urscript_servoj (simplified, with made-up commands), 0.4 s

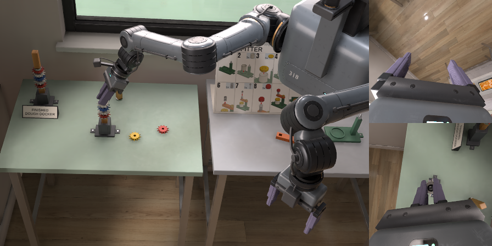R joints 99 -5 108 103 60 -25 22, 481 -580 171, 46 -24 -86, -46 -89 0, 17. L joints 135 10 -144 58 -85 59 118, 593 245 461, 0 0 -100, 0 100 0, 94. Torso joints 539. Base. Camera 1263 458 1390, -54 -44 -72, -69 72 7
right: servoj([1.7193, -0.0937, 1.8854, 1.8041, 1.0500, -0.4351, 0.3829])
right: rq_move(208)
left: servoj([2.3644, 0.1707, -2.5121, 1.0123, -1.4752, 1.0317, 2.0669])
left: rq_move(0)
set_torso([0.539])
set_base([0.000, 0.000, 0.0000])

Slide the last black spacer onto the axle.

right: rq_move(167)
